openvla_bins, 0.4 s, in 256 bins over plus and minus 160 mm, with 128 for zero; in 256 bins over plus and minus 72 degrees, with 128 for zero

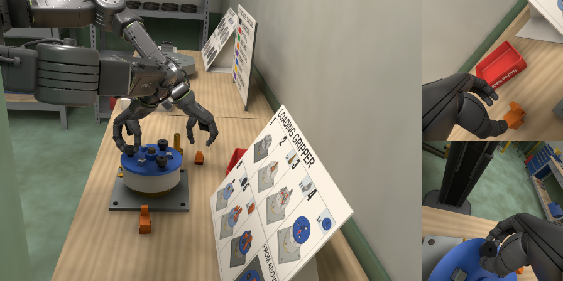R -197 17 1016, 8 93 35, -87 -11 48, 21, tips 13 23 104, 20 57 105, 5 57 105, -8 35 47, -18 34 43. L -30 1 1192, -7 89 45, -99 -9 4, 32, tips 13 -17 104, 20 -62 105, 5 -61 105, -8 -34 56, -18 -32 50. Base. Camera 1447, 7 -90 -43

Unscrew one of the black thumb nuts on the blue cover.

128 129 128 124 172 148 67 129 117 131 129 134 129 128 134 130 128 128 129 128 127 129 128 128 128 128 128 128 102 128 128 128 128 128 128 128 128 128 128 128 128 128 128 128 128 128 128
